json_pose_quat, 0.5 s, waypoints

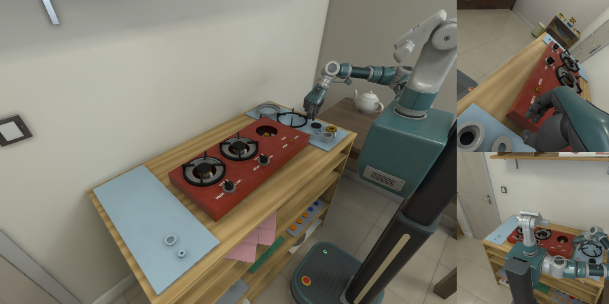R 413 -227 998, 1 0 -100, 0 100 0, 17, tips 15 31 125, 24 63 126, 7 63 125, -10 41 66, -22 39 59. Base. Camera 8 760 1558, 57 -55 -61, -72 -69 -4
{"arm": {"position": [0.413, -0.227, 0.998], "rotation": [0.005, -0.001, 1.000, 0.000], "gripper": 0.017, "thumb": [0.015, 0.031, 0.125], "index": [0.024, 0.063, 0.126], "middle": [0.007, 0.063, 0.125], "ring": [-0.010, 0.041, 0.066], "little": [-0.022, 0.039, 0.059]}, "base": [0.000, 0.000, 0.000]}

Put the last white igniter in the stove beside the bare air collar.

{"arm": {"gripper": 0.018, "thumb": [0.016, 0.031, 0.125], "middle": [0.007, 0.062, 0.126], "little": [-0.021, 0.039, 0.059]}, "base": [-0.003, -0.068, 0.002]}
